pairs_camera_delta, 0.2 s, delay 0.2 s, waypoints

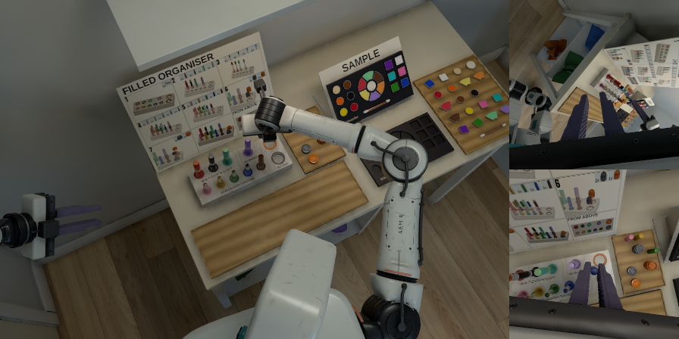R 29 -102 1261, -3 9 100, 99 -11 4, 14. L -376 107 1065, 53 -7 85, 7 -99 -13, 23. Base. Camera 1284, -1 -38 -92

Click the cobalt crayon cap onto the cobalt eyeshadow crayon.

R: position x=-47 y=+64 z=-14 rotation rx=+0.2 ry=-7.3 rz=-17.0 grip=-14 | L: position x=+0 y=+0 z=+0 | base forward=+0 left=+0 turn_left=+0.1
